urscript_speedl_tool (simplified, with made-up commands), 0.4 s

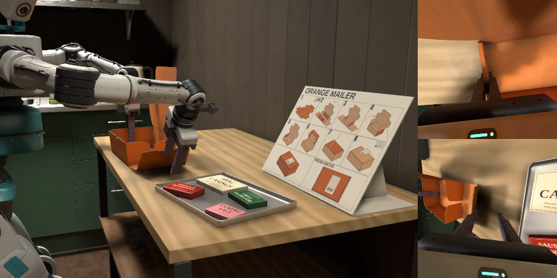R -110 298 1194, -25 81 53, 35 58 -73, 61. L -299 321 1573, 1 100 1, 43 0 -90, 9. Base. Camera 1169, 0 19 98, 100 0 0

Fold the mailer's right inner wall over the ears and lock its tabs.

right: speedl(in_tool([0.001, -0.083, -0.006, 0.72, 0.00, 0.00]), a=5)
right: rq_move(67)
left: speedl(in_tool([0.000, 0.000, 0.000, 0.00, 0.00, 0.00]), a=5)
left: rq_move(255)
set_base([0.000, 0.000, 0.000])
